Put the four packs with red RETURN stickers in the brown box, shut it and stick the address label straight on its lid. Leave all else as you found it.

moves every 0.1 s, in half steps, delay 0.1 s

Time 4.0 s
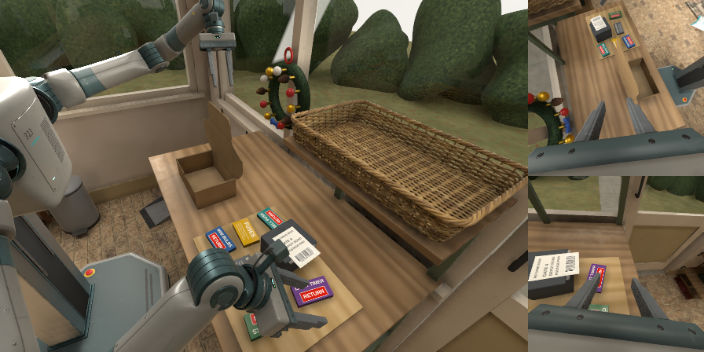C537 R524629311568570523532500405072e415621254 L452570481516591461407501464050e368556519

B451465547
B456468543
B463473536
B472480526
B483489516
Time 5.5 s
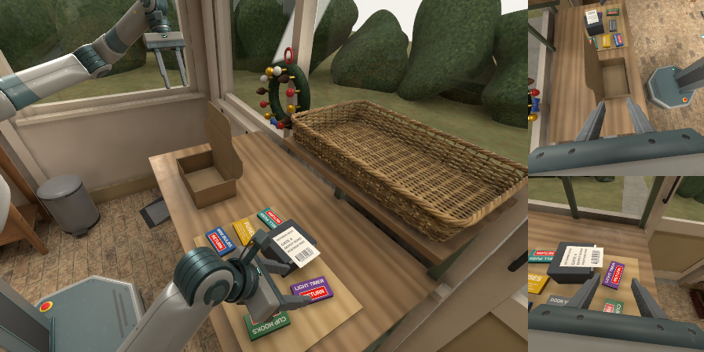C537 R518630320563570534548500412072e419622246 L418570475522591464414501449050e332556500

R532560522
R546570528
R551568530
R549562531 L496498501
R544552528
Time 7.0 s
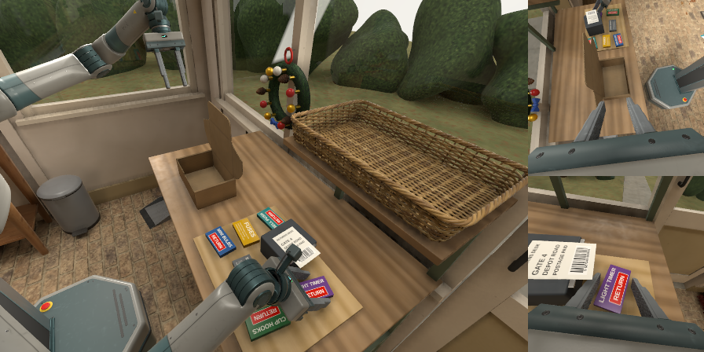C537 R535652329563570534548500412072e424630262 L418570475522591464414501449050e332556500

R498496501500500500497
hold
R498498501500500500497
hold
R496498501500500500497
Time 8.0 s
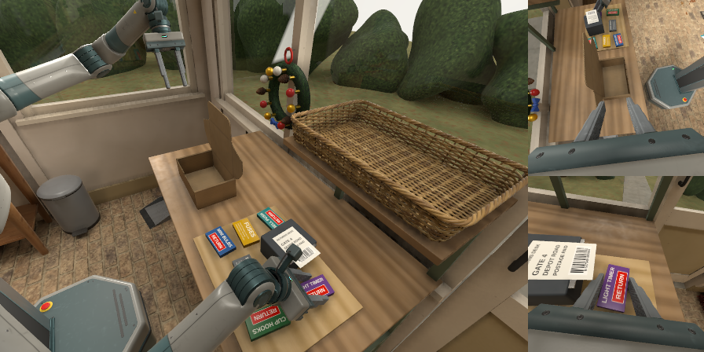C537 R535652329563570534548500412055e424630262 L418570475522591464414501449050e332556500

R498496501500500500497
hold
R498496501500500500497
hold
R498496501499500498497
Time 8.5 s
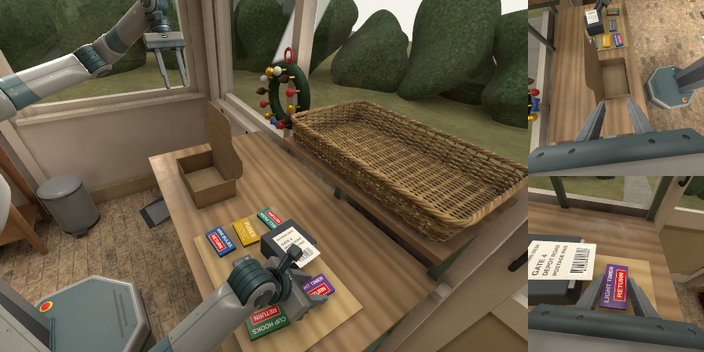C537 R535652329562570534548500412054e424630262 L418570475522591464414501449050e332556500

hold
hold
R496498501500500500500
hold
R496492499
R498470499
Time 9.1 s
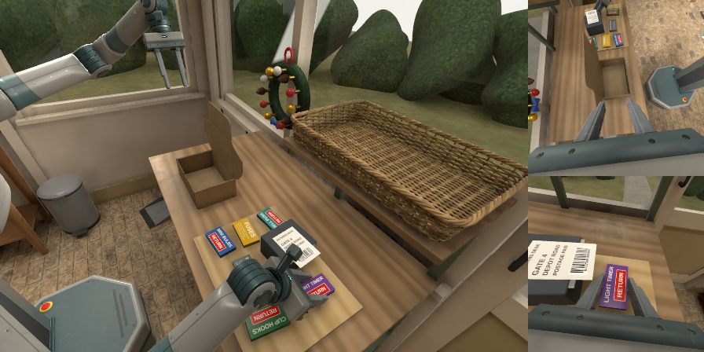C537 R535652329563570534548500412054e424630262 L418570475522591464414501449050e332556500

R497440497
R494406487
R488382481e524456489
R464376492e519460486
R438390515
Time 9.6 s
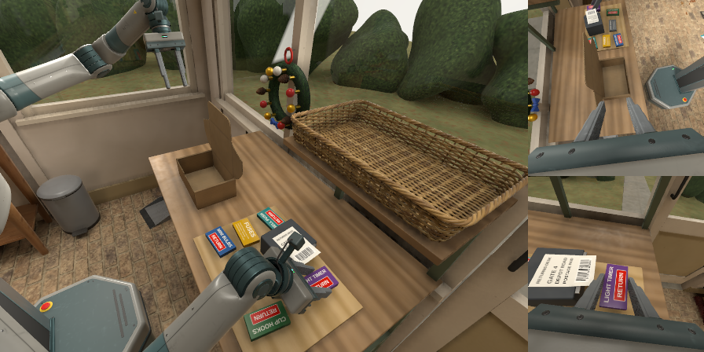C537 R534639327563570534548500412054e426625260 L418570475522591464414501449050e332556500

R411416544
R395442566500498500500
R385464581
R381478591
R381488595e505532544
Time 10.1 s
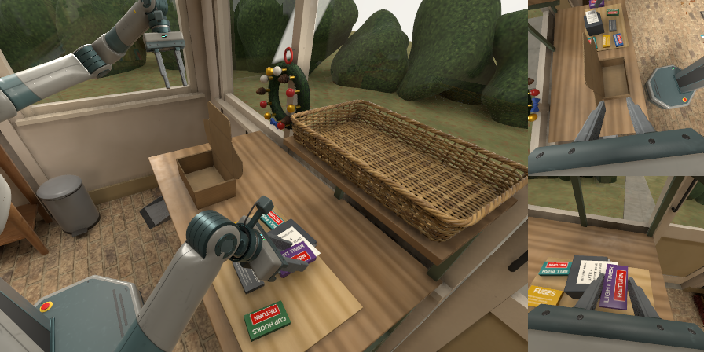C537 R517625337563570534548499412054e428622259 L418570475522591464414501449050e332556500

R379492597
R382494599
R382496601
R385496604502498501500e520518573
R390496607e532492563
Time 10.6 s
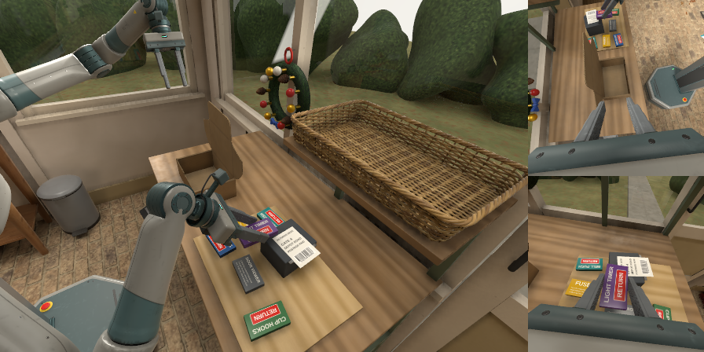C537 R494624356563570534548499413054e429628268 L418570475522591464414501449050e332556500

R395496609e543466560
R398498613500498500500e553450565
R404500617e557442577
R409500620e557438591
R417500626e555436605
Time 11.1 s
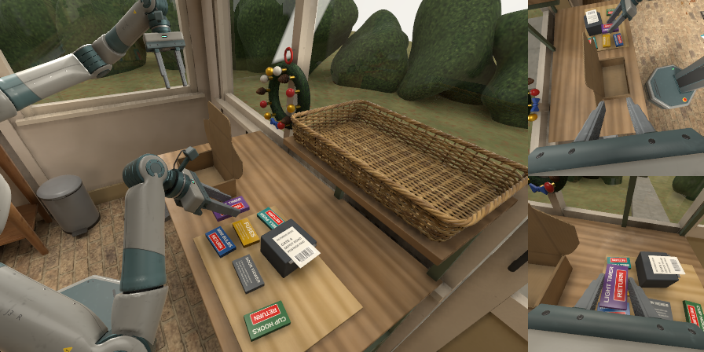C537 R475624378563569535549500413054e437623281 L418570475522591464414501449050e332556500

R422502628501498502500e550432615
R430502632e544428625
R434502633e538422626
R441502635e531416631
R446502638e524408633
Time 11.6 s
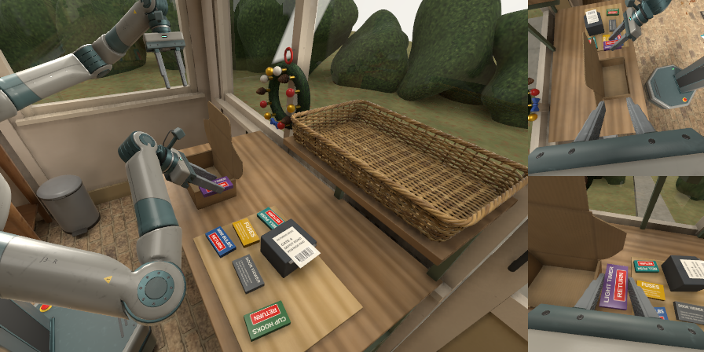C537 R461625404562570535549500413054e447610304 L418570475522591464414501449050e332556500

R448504639500498500500e516402633
R452504638e503412633
R458504624e494422619
R466502602e489440600
R476500566
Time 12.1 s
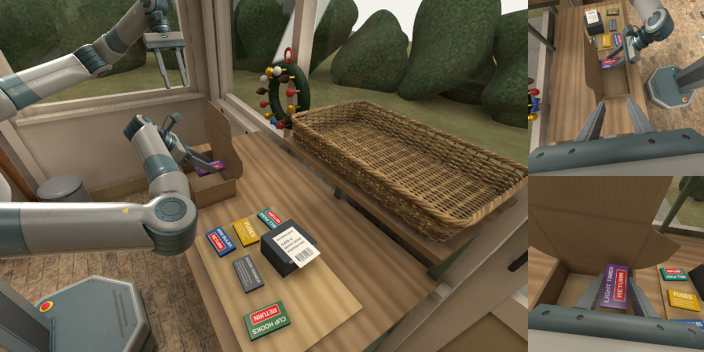C537 R452626430562570535550500413054e450593330 L418570476522591464414501449050e332556500

hold
hold
hold
hold
hold
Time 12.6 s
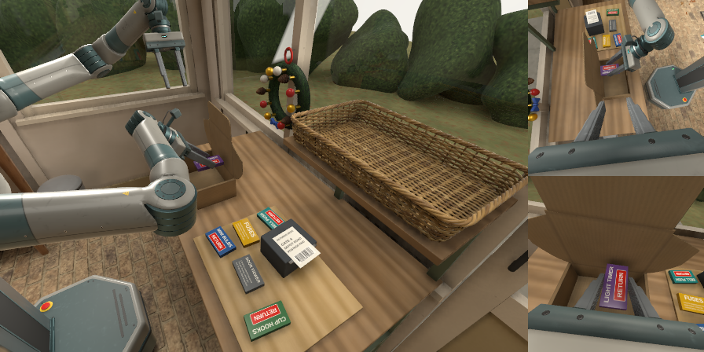C537 R450626437562570536550500413054e448588339 L418570475522591464414501449050e332556500

hold
hold
hold
R501498496
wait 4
R488508516
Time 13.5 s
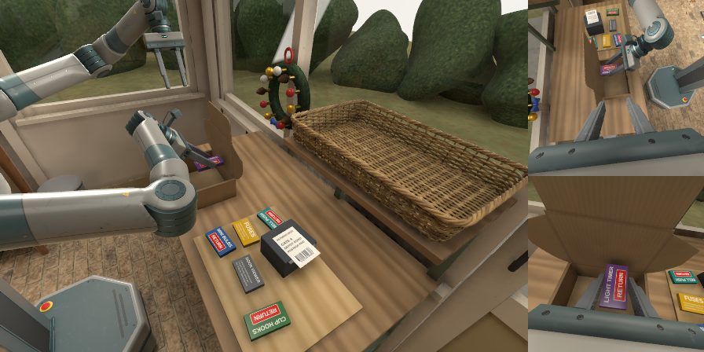C537 R450626437562570536550500413054e448588338 L418570476522591464414501449050e332556500

R480524531
R478560536
R485594526
R489616512
R497616503
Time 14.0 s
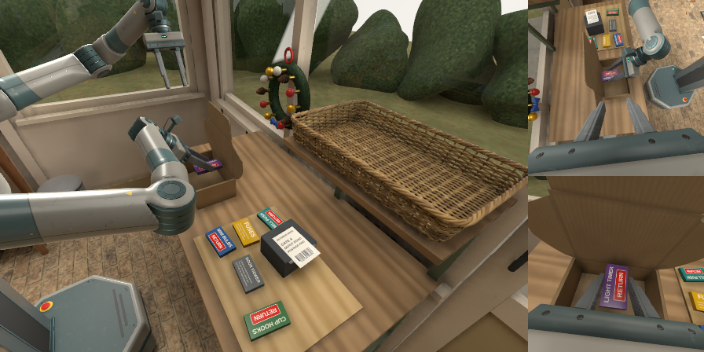C537 R447636442562570536550500413054e446592343 L418570476522591464414501449050e332556500

R498598499e489554491
R498574499
R498546499
R497524497502500499518
hold
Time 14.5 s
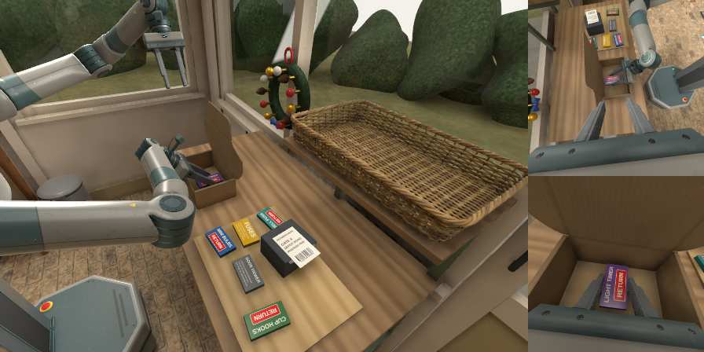C537 R447653442562570536550500413056e444603342 L418570476522591464414501449050e332556500

hold
hold
R499498498
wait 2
R499470498 L512520505e506498498
R499440498 L527544513e505506496
R499402498 L547576525e519518492
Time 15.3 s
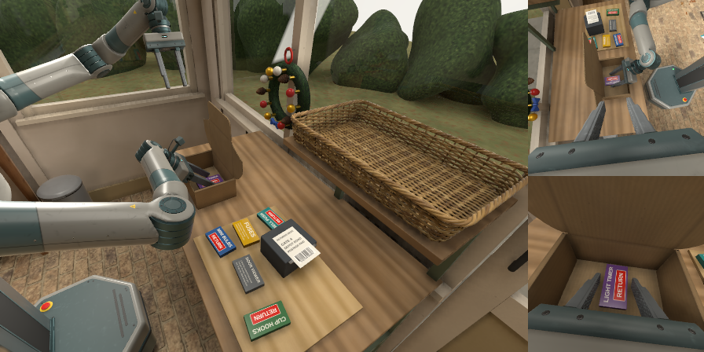C537 R447653442562570536550500413072e444604342 L418571476522591464414501449050e332556500

R502380493 L560598532500498500500
R513374469 L568612538
R526388440 L570616539501498502500
R538422407500502500500 L565606535501498502500
R548456383e532472386 L554586527
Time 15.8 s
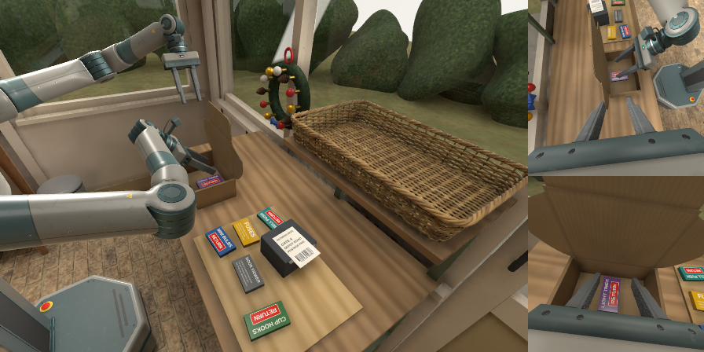C537 R449631437562570536550501413072e449590336 L431591483522590463414500449050e339563497

R556482368500504500500e528486366 L534556517
R558494361e522494351
R558500361500504500500e513496350
R557502359e503494346 L500502500
R557504359498504499500e496494344
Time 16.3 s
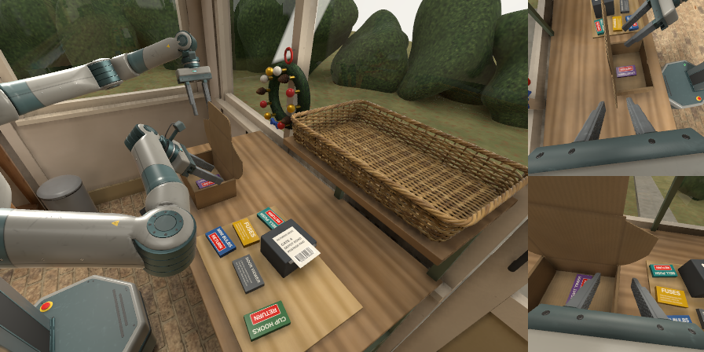C537 R459627415563569536549501413072e452588314 L437601486521591464415499448050e342566495

R557506359498504499500e488490343
R555506360500504500500
R551508359500504500500
R549508358500506500500
R546510356
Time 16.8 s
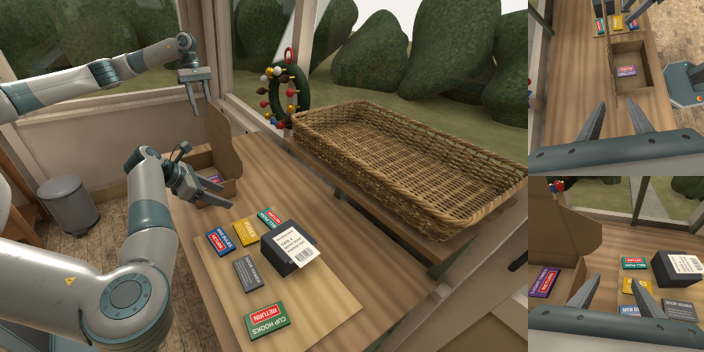C537 R471628387564569534547501411072e450587283 L437601486521591464415499448050e343566495

R546512356499506498500e441482355
R542514357e433476355
R540516356499506498500
R538516357500506500500
R535518355500506500500
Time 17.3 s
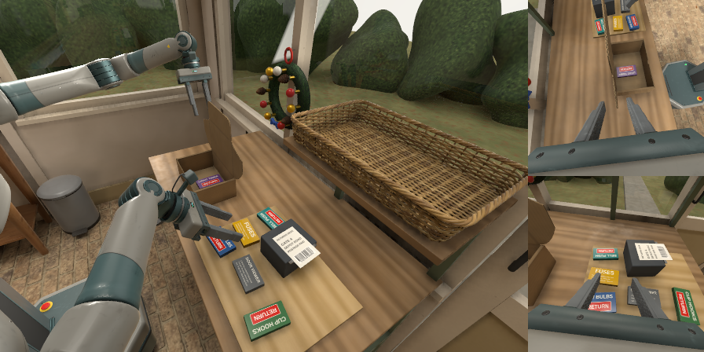C537 R480632357565569531543500410072e435582248 L437601486521591464415499448050e343566495

R533520354500506500500
R533520354499506498500
R531520355499506498500
R529522355499506498500
R528522358500506500500 L496498501
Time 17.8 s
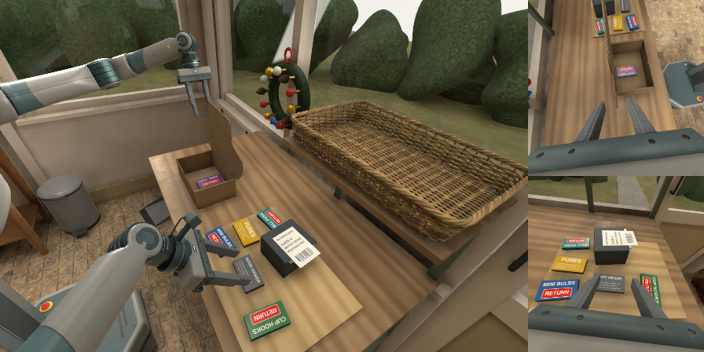C537 R487636328567569529540500408072e416576227 L437601486521591464415499448050e343566495

R525520371500506500500
R520514394
R512508429
R505504463
hold
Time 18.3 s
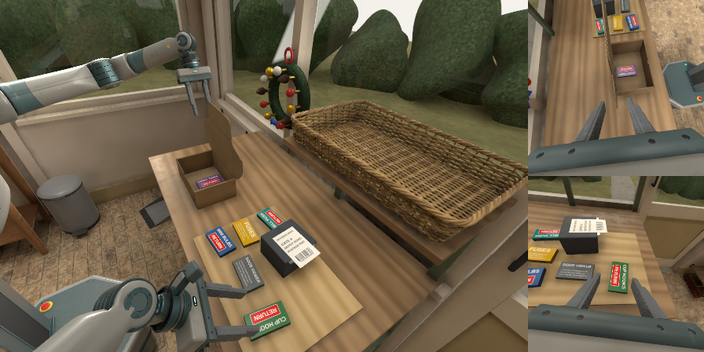C537 R491640308567569527537500407072e405570218 L437601486521591464415499448050e343566495

hold
hold
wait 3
R495496504
hold
hold
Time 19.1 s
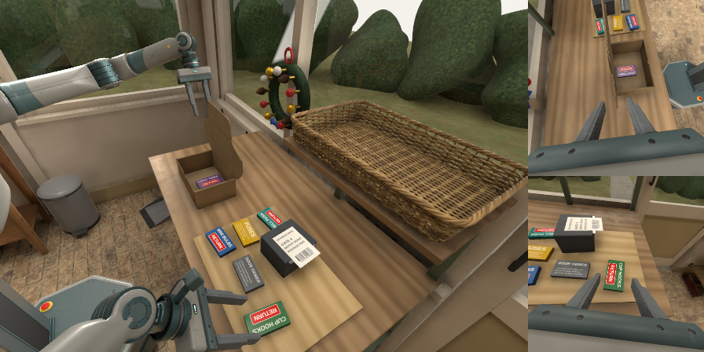C537 R492640306567569527537500407072e404570218 L437601486521591464415499448050e343566495

hold
hold
R512514507499502498500
R529530514
R546546520
R553550522
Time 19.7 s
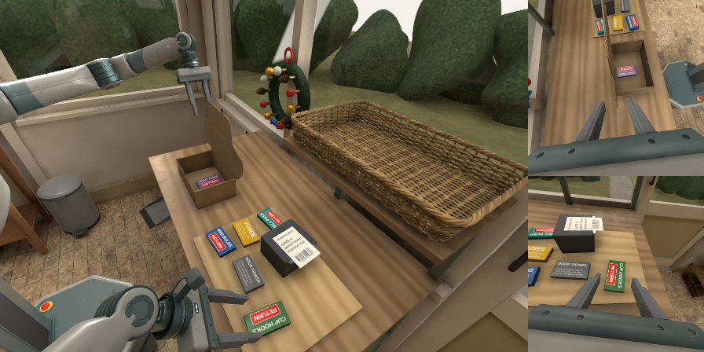C537 R493642307568568526536500407072e406571219 L437601486522591464415500448050e343566495

R548548521
R541542517
R527528513
hold
hold
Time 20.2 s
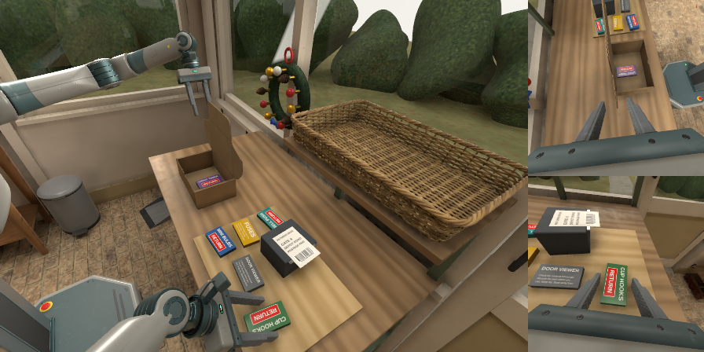C537 R503651311568568526536500407072e414576225 L437601486521591464415499448050e343566495

hold
R498498501
R498498501500500500478
hold
hold
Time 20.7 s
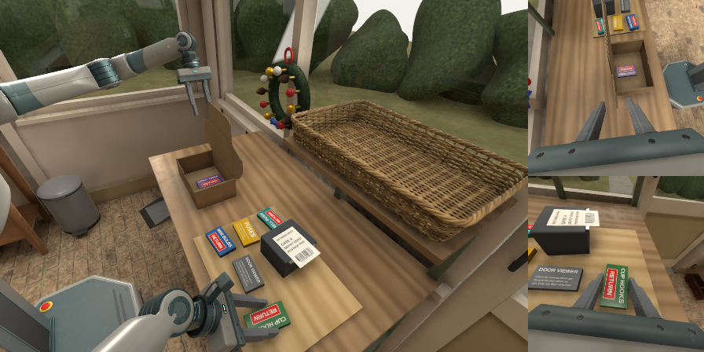C537 R503652311568568526536500407054e414577225 L437601486521591464415499448050e343566495

hold
hold
R498498501500500500495
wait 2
R495470504
R490446514
R474426546501498498500
R455426579499496498500
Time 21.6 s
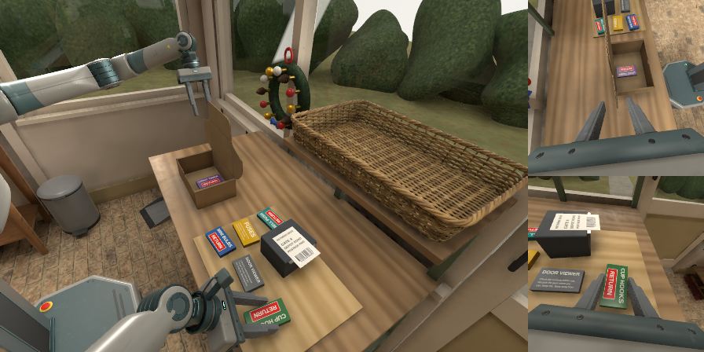C537 R503648312568568526536500407053e414576225 L437601486521591464415499448050e343566495

R440434606500494500500
R434440620500492500500e555516550
R432446625e562518560
R431450630500492500500e570518573
R432456634e579522589
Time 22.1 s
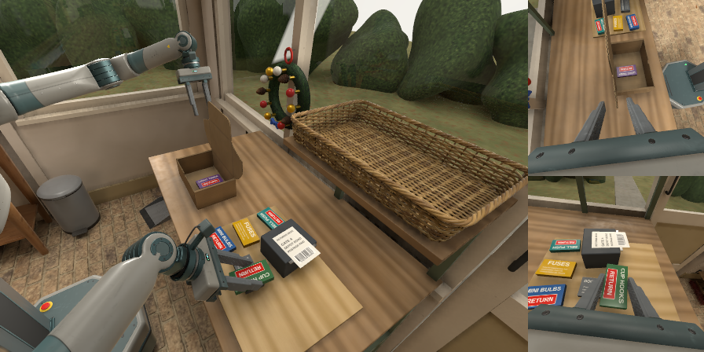C537 R492636333567568529540500408053e421578231 L437601486521591464415499448050e343566495

R433462636500494500500e583522602
R436468639502494499500e584526617
R438474638502494499500e581524630
R438478640500494500500e579522637
R438480640499494498500e574522647
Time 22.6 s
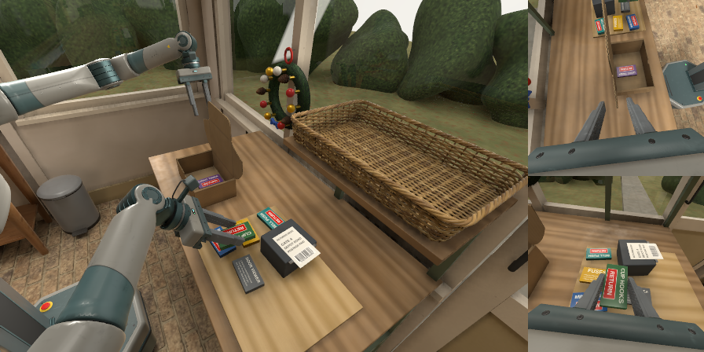C537 R479629362566568532543500410053e439583255 L437601486521591464415499448050e343566495

R439484642e568522655
R439488642500496500500e558522662
R441490643502496499500e547520668
R441492643500496500500e538516666
R441492643e528516667
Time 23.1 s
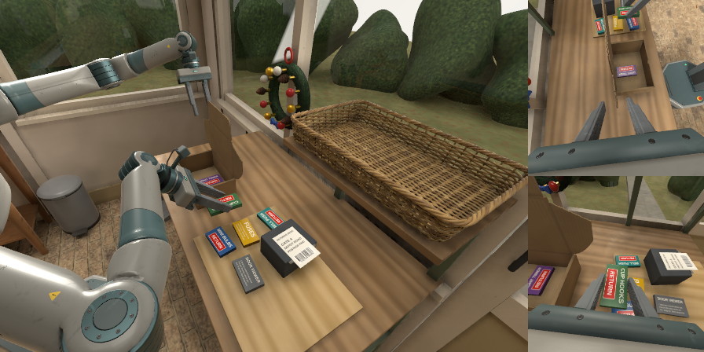C537 R469628387565568534546500411053e449586280 L437601486521591464415499448050e343566495

R441492643502496499500e515514667
R441492641502496499500e506508663
R443492641502496499500
R443492641500496500500
R444494638500496500500
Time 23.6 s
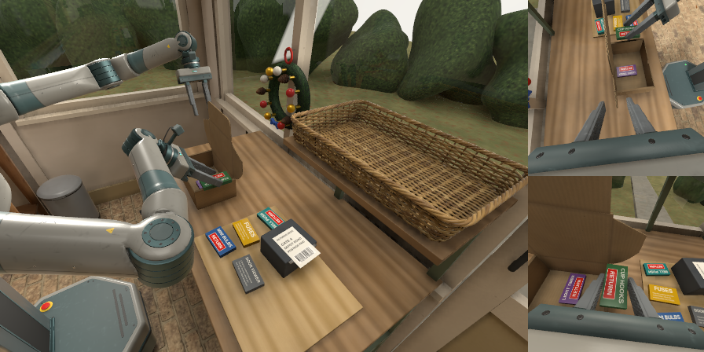C537 R459627415564568535548500412053e453588312 L437601486521591464415499448050e343566495

R448494625
R456494603502496499500
R470494568
hold
hold
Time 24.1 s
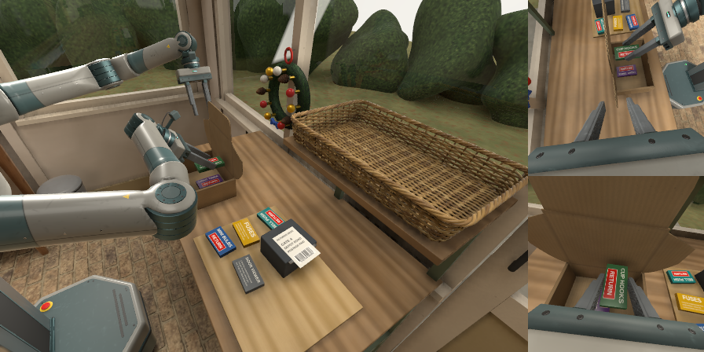C537 R450626436564568536550500413053e449589337 L437601486522591464415499448050e343566495

hold
hold
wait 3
R499498496
R501498496
hold
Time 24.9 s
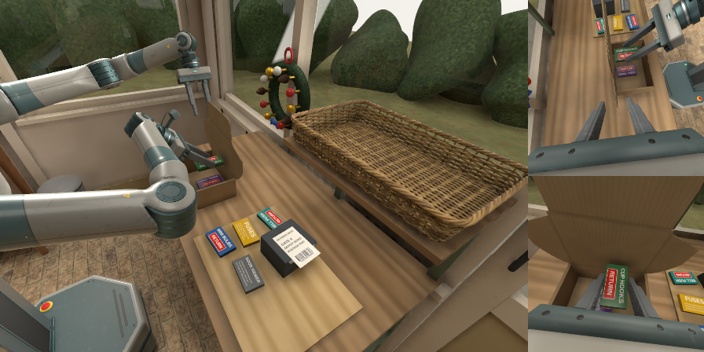C537 R450626437563568537550500413053e448589338 L437601486522591464415499448050e342566495

hold
hold
R490506514
R482520529498500499500e488506535
R479552534
R483584526
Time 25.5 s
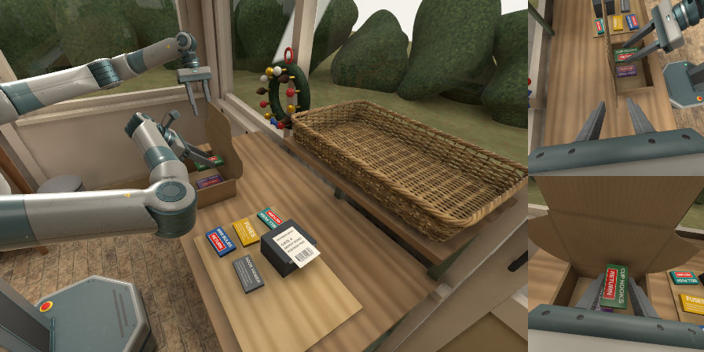C537 R449627438563568537550500413053e448590340 L437601486521591464415499448050e343566495

R488602514
R493602504
R498584499
R498564499
R498540499
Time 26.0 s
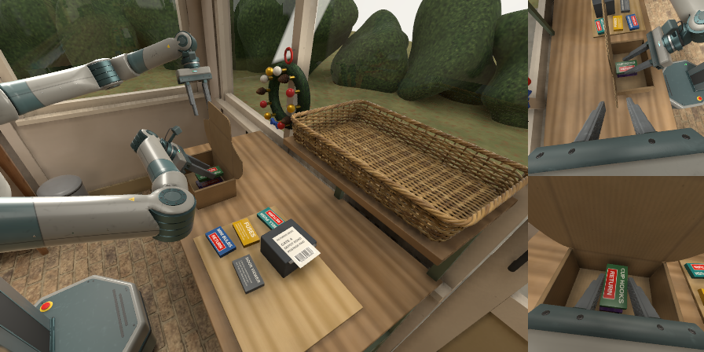C537 R447644442564568536550499413053e444599343 L437601486521591464415499448050e342566495

R498522499501500502519
hold
hold
hold
hold
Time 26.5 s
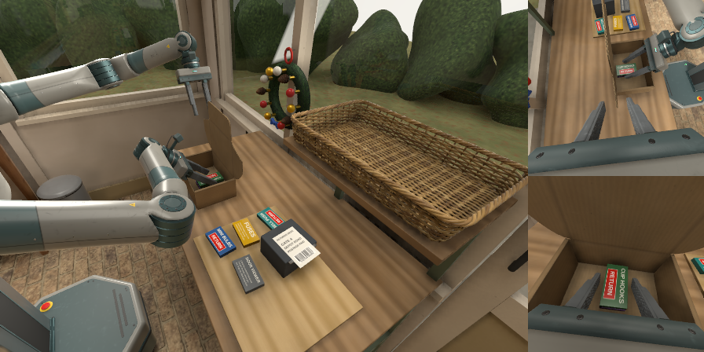C537 R447650442563568536550500413072e444603342 L437601486522591464415499448050e342566495

hold
R499470498
R499438496e510460505
R501398491
R504376480500498500508
R511382447498498501500
R519406411497496503513
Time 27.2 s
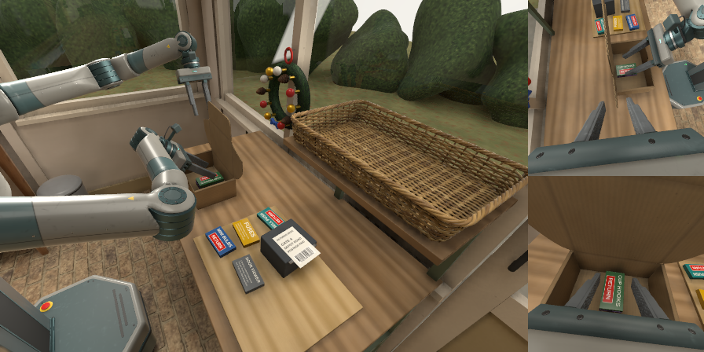C537 R448638441563568537550500413074e446595342 L437601486522591464415499448050e342566495

R525440377497496505500
R532468358497494505507e533474354
R534488350495494506500
R533500348495494506507
R531510348495494506500
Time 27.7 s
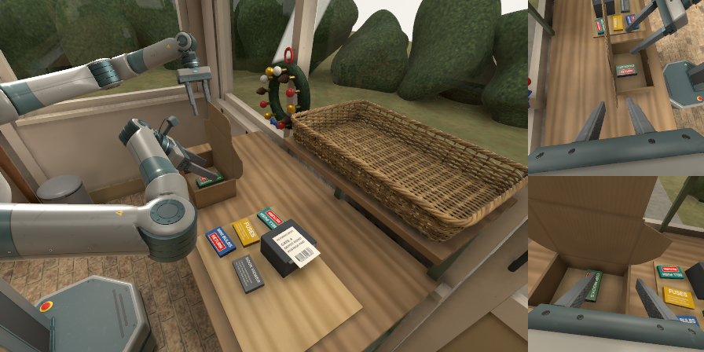C537 R452626420560570537553500415094e452587321 L437601486522591464415499448050e343566495

R529518347495496506507
R529524347495496506500e480498318
R527528349495496506506e469490317
R527532349495494506500
R527534354495494506504
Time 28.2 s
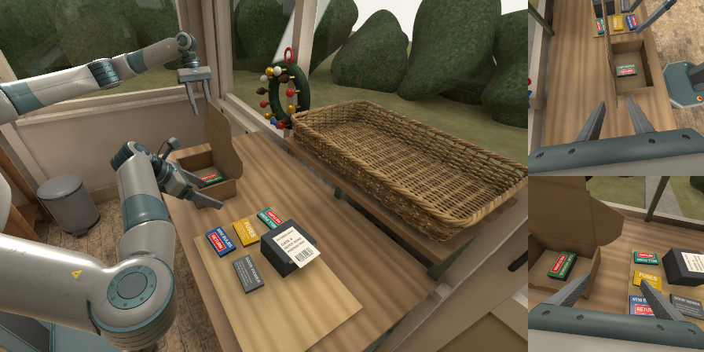C537 R459630387556574538557500418114e449586279 L437601486521591464415499448050e343566495

R522532368497496505500
R519526390497496505500
R509518428
hold
R500504485
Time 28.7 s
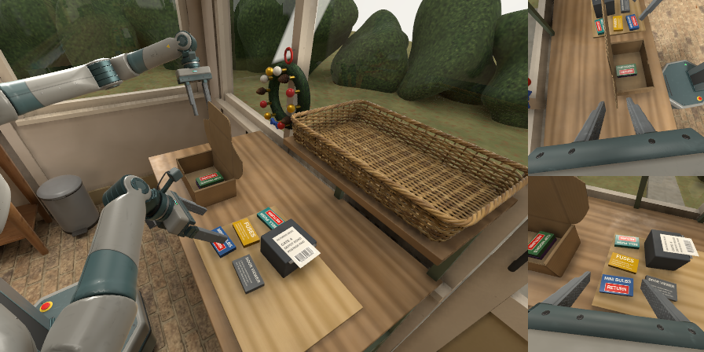C537 R463635366552576538559500419118e439585256 L437601486521591464415499448050e343566495

R499500496
hold
hold
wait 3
R497498503
hold
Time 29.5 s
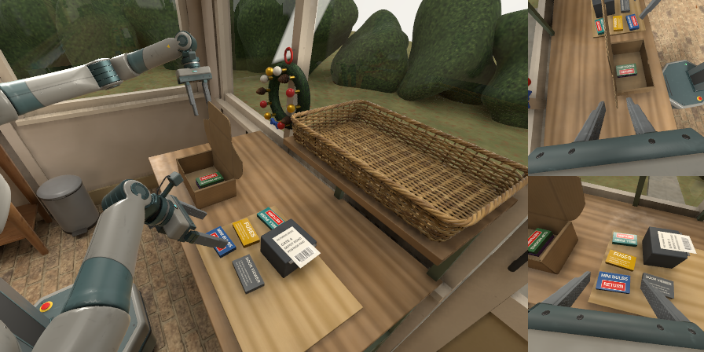C537 R463636364552576538559500419118e438584254 L437601486521591464415499448050e343566495

hold
hold
hold
R504520505
R509542510
R517564514
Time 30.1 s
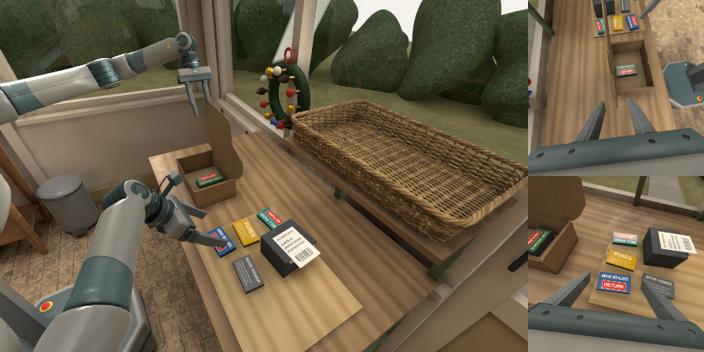C537 R463636365552576538559500419118e438585255 L437601486521591464415499448050e343566495

R517572516e506530519
R517568516
R515558514
R509538510
R506522505500502500500
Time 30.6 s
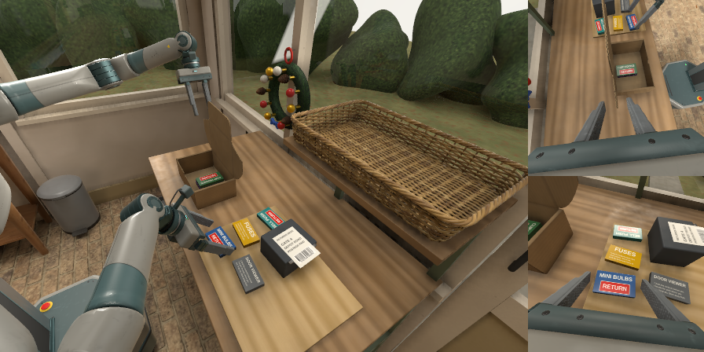C537 R467649368552577538559500419118e439590258 L437601486521591464415499448050e343566495

hold
hold
hold
R498498501500500500477
hold
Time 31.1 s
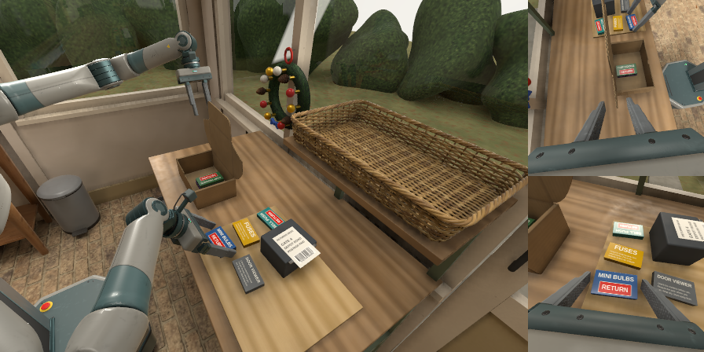C537 R468652368552577538558500419118e439592258 L437601486521591464415499448050e343566495

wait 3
R498498501500500500496
hold
hold
R497470503
R495444510
R490416536500502500500
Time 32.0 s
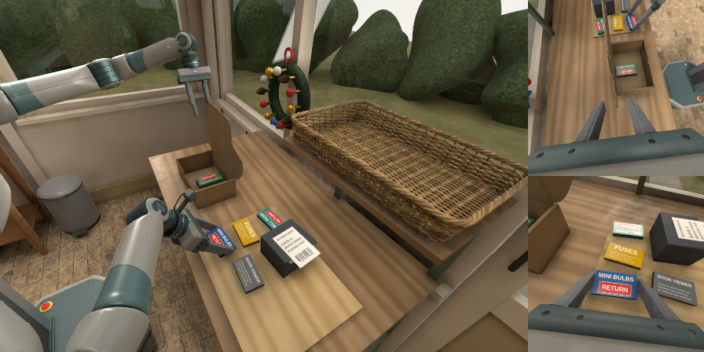C537 R468652368552577538558500419098e440592259 L437601486521591464415499448050e343566495

R484406565500504500500e540476578
R480404594499506498500e553474613
R477412609499506498500
R470424622499506498500
R466438629499506498500
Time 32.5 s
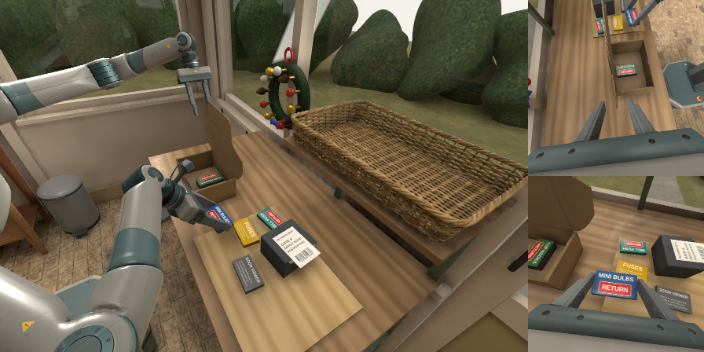C537 R465634383553577536556500417098e449586279 L437601486521591464415499448050e343566495

R462454635500506500500e532492672
R458466638502506499500e520494674
R457476641e508494671
R455484641501504498500e499498668
R455490641501504498500e489502662
